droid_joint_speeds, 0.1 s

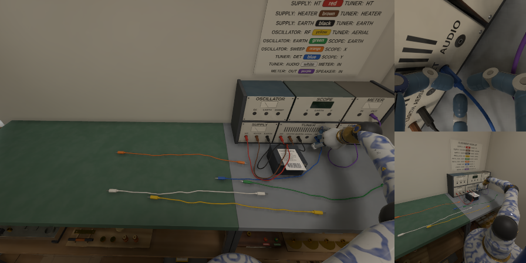R joints 71 74 79 57 122 -51 -19, 667 -416 47, 65 -1 -76, -76 0 -65, 19, tips 0 -17 133, 15 9 133, -15 9 132. Torso joints 385. Base. Head 1 39. Camera 26 153 620, 78 2 -63, 2 -100 0

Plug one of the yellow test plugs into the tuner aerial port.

[0.22, -0.31, -0.05, 0.39, -0.03, 0.09, 0.49, 0.87, 0.000, 0.000, 0.000, 0.000, 0.000, 0.000, 0.000, 0.000, 0.000, 0.000, 0.000, 0.000, 0.00, 0.00, 0.00]
